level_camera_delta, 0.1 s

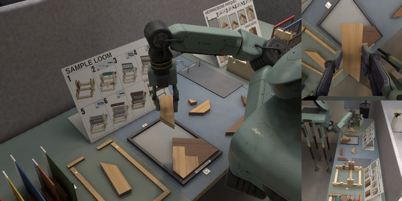R 52 623 777, 13 99 -1, 99 -13 -4, 43. Base. Camera 1677, 0 62 79, 100 0 0

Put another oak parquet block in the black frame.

R500532500500500500490 B500500500
